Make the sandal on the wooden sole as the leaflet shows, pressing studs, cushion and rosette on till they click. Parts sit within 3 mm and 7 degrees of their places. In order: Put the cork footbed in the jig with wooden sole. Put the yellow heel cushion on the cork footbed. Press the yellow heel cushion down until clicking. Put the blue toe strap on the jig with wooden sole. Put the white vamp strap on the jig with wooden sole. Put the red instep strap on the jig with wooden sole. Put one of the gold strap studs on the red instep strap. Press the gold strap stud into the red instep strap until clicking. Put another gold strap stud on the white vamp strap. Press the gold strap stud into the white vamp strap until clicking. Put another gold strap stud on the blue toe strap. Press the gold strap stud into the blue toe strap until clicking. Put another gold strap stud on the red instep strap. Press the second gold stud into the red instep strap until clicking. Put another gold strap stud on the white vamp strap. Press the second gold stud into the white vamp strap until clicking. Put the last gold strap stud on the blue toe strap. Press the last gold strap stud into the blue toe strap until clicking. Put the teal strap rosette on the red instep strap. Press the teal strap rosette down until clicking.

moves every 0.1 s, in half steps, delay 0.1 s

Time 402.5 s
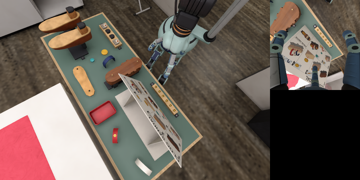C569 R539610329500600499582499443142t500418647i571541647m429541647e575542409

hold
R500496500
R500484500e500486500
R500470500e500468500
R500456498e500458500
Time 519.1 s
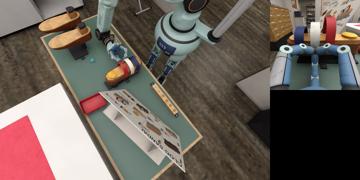C569 R492665359559500419430550449008t500488631i510505631m490506631e487584408

R503500496
hold
hold
hold
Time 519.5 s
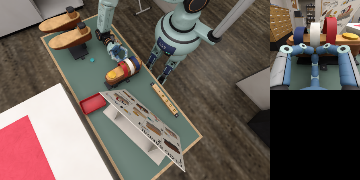C569 R492665358559500419430550449008t500488631i510505631m490506631e487584408

R502500498
R505500495t500504498i495497497m505496497
R503500496t500501499i498499499m502499499
Rt500499500i501500500m499500500
Rt500497500i502501500m498501500
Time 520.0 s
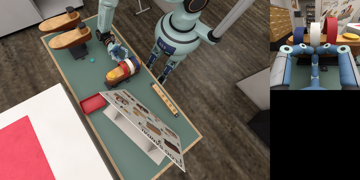C569 R493666357559500419430550449009t500488632i510506632m489506632e487584407

hold
hold
hold
R495500507
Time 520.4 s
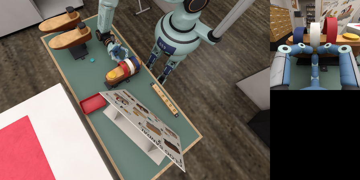C569 R493666357559500419430550449013t500485632i512507631m488507632e487584407

R490500513t500504501i497499501m503498501
R493500511
Rt500504501i497498501m504498501
R500500500t500500499i499500499m501500499
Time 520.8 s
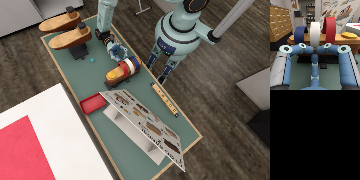C569 R491666359559500419430550449008t500488633i510506633m489506633e487584409

Rt500504498i495497497m505498497
Rt500505497i494497496m506497495
R500500498m507496495
R507500491t500505497i493496495m508495495
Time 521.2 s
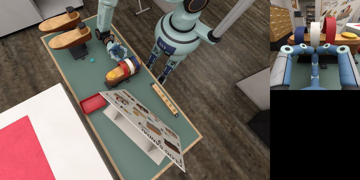C569 R491666359559500419430550449007t500489633i510506633m490506633e487584409

R512500484t500506496i492495494m508495494
R513500480i491495494m509495494
R517500476t500507495i490495493m510495493
R522500469
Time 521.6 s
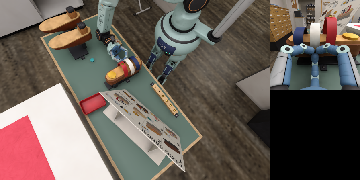C569 R492666358558500419430550449007t500489632i510505632m489506632e487584407

R526500464
R524500465
hold
hold
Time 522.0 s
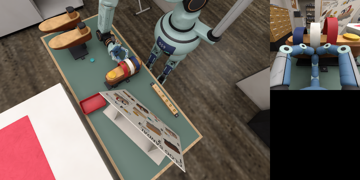C569 R493665357558500419429550449008t500489629i510506630m489506629e487583407

hold
R522500467
R526500464
R525500462
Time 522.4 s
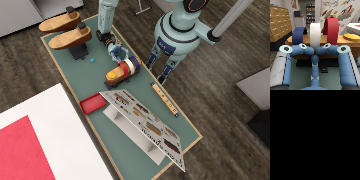C569 R493665356558500419429550449008t500489629i510506630m489506629e487583406

hold
hold
R510500483
R496494503t500505500i493496498m508495498
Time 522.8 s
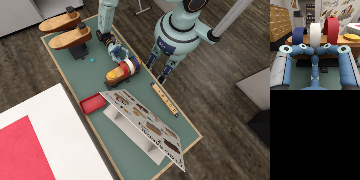C569 R493665357559500419430550449008t500489630i510506631m489506630e487583406

R490476513502496502500t500502499i497499499m503498499
R486448518503492504500t500498498i501500499m500500498
R488410514505488505500t500495499i505502500m502499496
R497380504507484507500m512494491
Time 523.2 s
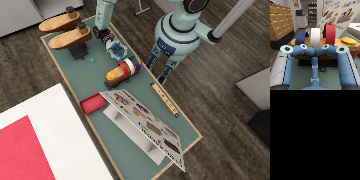C569 R491656359563504422431550447029t500488629i509506630m461521641e489574408

R500364502507482509500
R504366499507480509500m547474485
R515402488508474513500t500498502i502501501m514492494
R519428479509468519500t500497502i503502501m502499500
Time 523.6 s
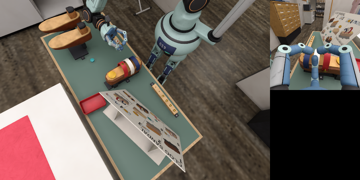C569 R492630359573515434436547440013t500486630i512507631m487507629e500551405

R534460467508458527500t500497502m498502503
R551494455509450535500t500498502i502501502m497502503
R565526441508442545500i502501501
R576548433509434551500t500499501
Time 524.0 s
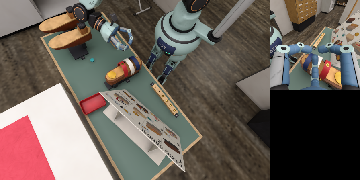C569 R503628350584541465450536421019t500483632i515509632m485509632e510542391

R581558429507430554500
R583560428503432552500
R586562430495432553500
R586562432487430552500
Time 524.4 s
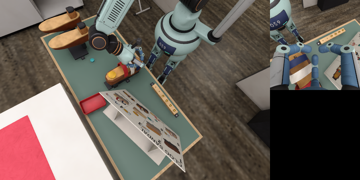C569 R521642336568573508485525404020t500482633i516509632m485509632e527537372

R586560434476430550500
R588562434468428547500
R586562436463428543500
R586564436461428541500
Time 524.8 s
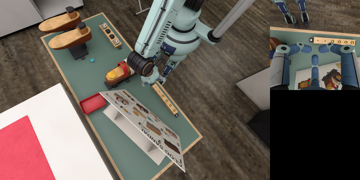C569 R539657322530594517533507406021t500482633i516509632m485509632e547532362

R581562441463432539500
R568560449468442534500
R544554466479462521500
R520544485489482510500
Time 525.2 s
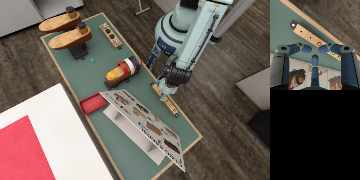C569 R553670310502600502569500428021t500482633i516509632m485509632e560533354

R505526495
R500510500498500500500
hold
hold
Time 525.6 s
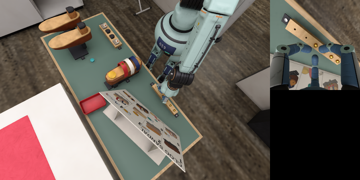C569 R554674310500600500571500430021t500482633i516509632m485509632e561535352

R502518500500502500500
R504534499
R504536499
R500526500
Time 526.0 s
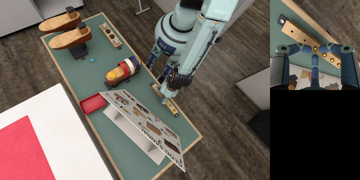C569 R555679310500600500571500429021t500482633i516509632m485509632e560539349

R500514502
hold
R500500500
Rt500505500i496498500m504498500
hold
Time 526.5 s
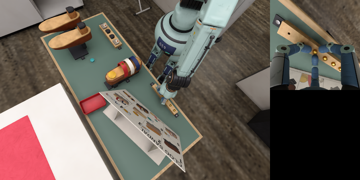C569 R555681310500600500571500429020t500482633i516509632m485509632e560540348

Rt500505500i496497500m504498500
Rt500504500i496497500m504497500
Rt500504500i496497500m504497500
Rt500500499i499500500m501499500
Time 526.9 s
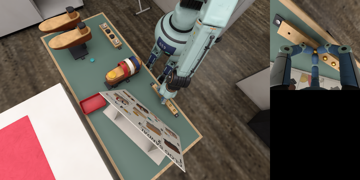C569 R554681310500600500571500429010t500488633i512506633m489507633e560540348

Rt500502498i496498497m503498497
Rt500505496i493496494m507496494
Rt500506496i491495493m509495493
hold
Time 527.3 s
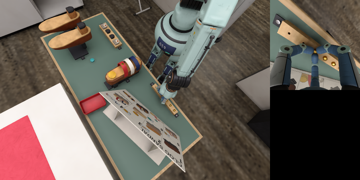C569 R554681310500600500571500429008t500489632i510506632m490506632e560540348

hold
R500494500
R500488500
R500480500
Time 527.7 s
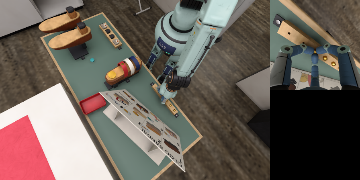C569 R554680310500600500571500429007t500489632i510506632m490506632e560539349

R500474500
R497464504502502500500
R489456511504504497500
R470452530507512495500
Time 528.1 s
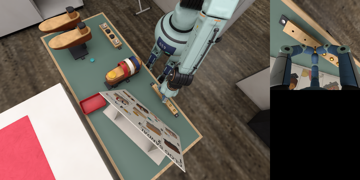C569 R554673310500600501570500429007t500489632i510506632m490506632e561534354

R448450551511522492500
R432450566517528492500
R425450573519530489500
R423452575519532487500
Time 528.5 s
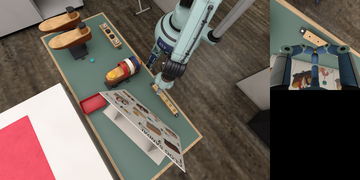C569 R542662322507599509557504418007t500489632i510506632m490506632e553527364

R423452575520534483500
R425454573521540477500
R425456571520548471500
R425458571521556463500
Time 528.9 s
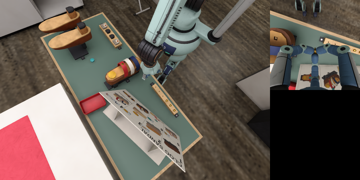C569 R526652339526595518532509406007t500489632i510506632m490506632e542526374

R429460570521562457500
R428460568520566453500
R430462568520568451500
R432468568517570447500
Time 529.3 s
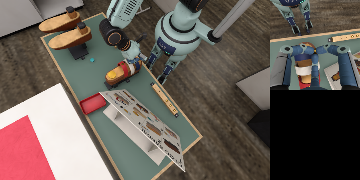C569 R511642354562578509490519402007t500489632i510506632m490506632e523533383

R438478565513570448500
R449502555507572449500
R463528543499570450500
R480560529489572451500
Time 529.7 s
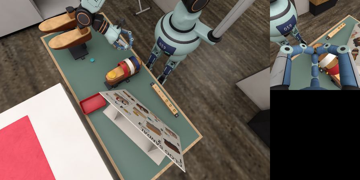C569 R500639366583549473452537420007t500489632i510506632m490506632e504547398

R490584517480572454500
R497594510477566461500
R503594506479558466500
R504578501487540480500
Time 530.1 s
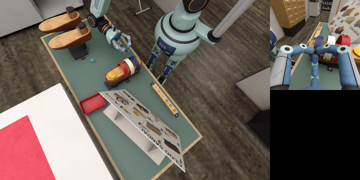C569 R497656368568514428431547444007t500489632i510506632m490506632e490570413

R504556499495518491500
R502528498500506498500
hold
hold
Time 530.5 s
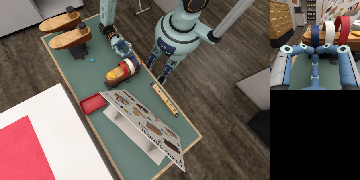C569 R497665368558506419428550452007t500489632i510506632m490506632e488578415

hold
R507500493
R514500486
R512502486
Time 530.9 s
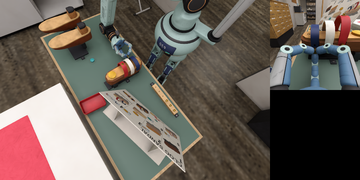C569 R499665367558507419428550452007t500489632i510506632m490506632e488577414

R507504491
R505502493
R503500496
R503500496
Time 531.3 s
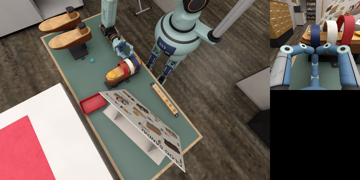C569 R500666365558507419428550452007t500489632i510506632m490506632e488577412

R503500494
R503500496
hold
hold
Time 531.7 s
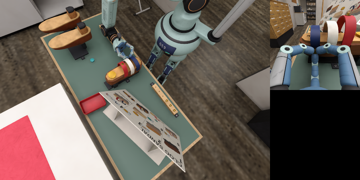C569 R501666364558507419428550452007t500489632i510506632m490506632e488577412

R503502496
R505502493t500504498i495496496m506497496
Rt500501499i498499499m502499499
R502500498t500499500i501501500m499500500
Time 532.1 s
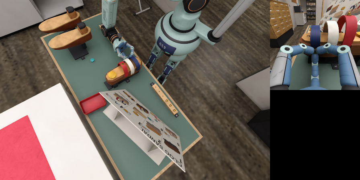C569 R501666363558507419428550452007t500489632i511506632m490506632e488577411

Rt500496500i502502500m497502500
Rm496502500
Ri502501500
hold
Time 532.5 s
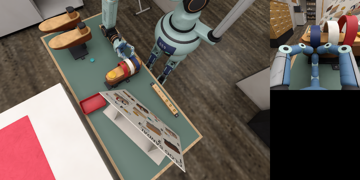C569 R501666363558507419428550452013t500485632i513507632m488507632e488577411

R495500507t500499500
R491500511t500505501i496498501m503498501
R493502509t500504501i496498501
Rt500505501m504498501
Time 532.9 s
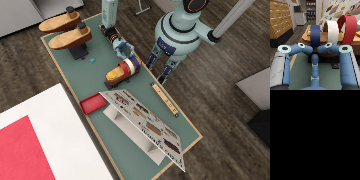C569 R500666365558507419428550452011t500487633i512507632m488507632e488578412

R500500500t500505500i495498500m504498500
Rt500505500i495497500m505498500
Rt500505500i495497500m505497500
R502500498m505497500
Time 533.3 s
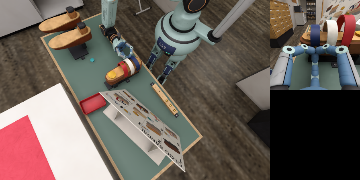C569 R500666365558507419428550452001t500493633i507504633m492505633e488578412

R507500491t500503498i496498497m503498497
R514500482t500506496i492495494m507496494
R519500473
R522502467i493495497m506496496
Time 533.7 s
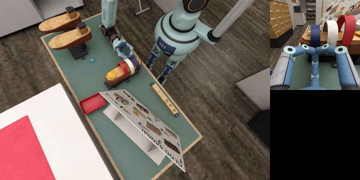C569 R501666364558507419428550452000t500494632i507505632m493505633e488577411

R525500462i494496498
R531500458
R531500458
R505500491502500500500 B500500500
